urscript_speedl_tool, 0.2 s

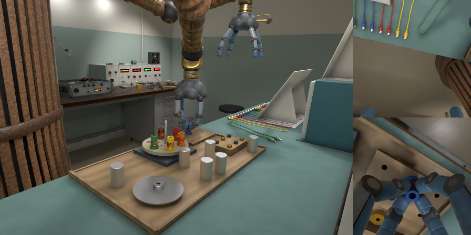R 56 269 891, 0 100 0, 81 1 59, 16, tips 0 -17 179, 20 0 179, 0 18 180, -18 0 179. L 303 -8 1149, 0 100 0, 31 0 -95, 195, tips 0 110 179, 110 0 179, 0 -110 179, -110 0 179. Camera 330, 1 26 96, 100 -3 0

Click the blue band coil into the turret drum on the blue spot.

speedl(in_tool([0.001, -0.002, -0.011, 0.00, 0.00, 0.00]), a=5) # right
rq_move(234) # right
set_thumb([0.000, -0.021, 0.000]) # right
set_index([-0.014, 0.000, 0.001]) # right
set_middle([0.001, 0.018, -0.002]) # right
set_ring([0.001, 0.000, -0.001]) # right
speedl(in_tool([0.000, 0.000, 0.000, 0.00, 0.00, 0.00]), a=5) # left
rq_move(0) # left
set_thumb([0.000, 0.000, 0.000]) # left
set_index([0.000, 0.000, 0.000]) # left
set_middle([0.000, 0.000, 0.000]) # left
set_ring([0.000, 0.000, 0.000]) # left
